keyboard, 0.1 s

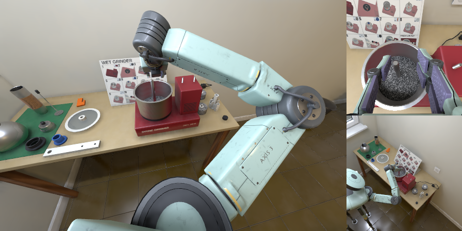R -79 239 477, -13 68 72, 98 -2 20, 47. Base. Head 8 47. Camera 1344, 0 73 68, 100 0 0

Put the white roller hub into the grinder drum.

> d15 r1 w4 e1 z7
